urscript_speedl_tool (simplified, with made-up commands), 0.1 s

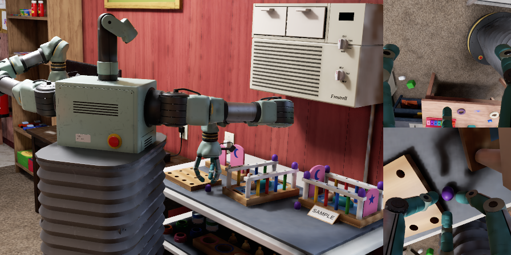R 79 606 1769, 0 100 0, -33 0 -94, 30, tips 0 -23 146, 20 11 147, -20 11 146. L -530 381 1969, 0 100 0, 97 0 -26, 142, tips 0 82 147, 71 -41 147, -71 -41 147. Base. Camera 669, 1 23 97, 100 -2 0

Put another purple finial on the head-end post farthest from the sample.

right: speedl(in_tool([0.000, 0.000, 0.000, 0.00, 0.00, 0.00]), a=5)
right: rq_move(201)
right: set_thumb([0.000, 0.000, 0.000])
right: set_index([0.000, 0.000, 0.000])
right: set_middle([0.000, 0.000, 0.000])
left: speedl(in_tool([0.000, 0.000, 0.000, 0.00, 0.00, 0.00]), a=5)
left: rq_move(0)
left: set_thumb([0.000, 0.000, 0.000])
left: set_index([0.000, 0.000, 0.000])
left: set_middle([0.000, 0.000, 0.000])
set_base([0.000, 0.000, 0.00])
